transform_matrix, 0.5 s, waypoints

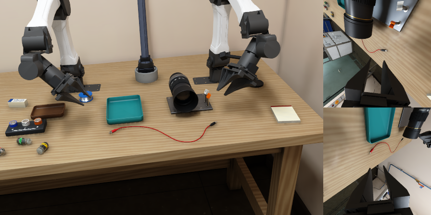R 394 -204 921, 22 71 -67, -29 70 65, 32. L 369 260 908, 37 -56 -74, -11 76 -64, 32. Camera 1436 20 1461, -87 2 -49, 5 100 -5
right matrix: -0.931 -0.292 0.219 0.394 -0.054 0.703 0.709 -0.204 -0.361 0.648 -0.670 0.921; gripper: 0.032
left matrix: -0.924 -0.112 0.366 0.369 -0.316 0.762 -0.565 0.260 -0.216 -0.637 -0.740 0.908; gripper: 0.032

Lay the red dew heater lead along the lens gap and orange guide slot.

right matrix: -0.434 -0.898 0.074 0.407 -0.652 0.369 0.663 -0.152 -0.622 0.240 -0.745 0.903; gripper: 0.029
left matrix: -0.859 0.405 0.313 0.385 0.227 0.850 -0.476 0.235 -0.459 -0.338 -0.822 0.886; gripper: 0.029
